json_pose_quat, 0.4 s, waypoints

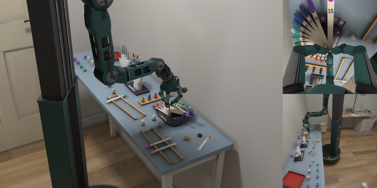R 356 222 862, 0 0 -100, -92 -40 0, 11, tips 0 -15 136, 13 7 137, -10 6 137. Base. Camera 444 -1397 1870, -12 85 -50, 99 13 -1
{"arm": {"position": [0.356, 0.222, 0.862], "rotation": [0.002, -0.836, 0.549, 0.001], "gripper": 0.011, "thumb": [0.000, -0.015, 0.136], "index": [0.013, 0.007, 0.137], "middle": [-0.010, 0.006, 0.137]}, "base": [0.000, 0.000, 0.000]}

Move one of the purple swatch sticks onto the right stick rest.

{"arm": {"position": [0.353, 0.164, 0.864], "rotation": [0.000, -0.592, 0.806, 0.000], "gripper": 0.008, "thumb": [0.000, -0.014, 0.136], "index": [0.011, 0.006, 0.136], "middle": [-0.009, 0.006, 0.136]}}
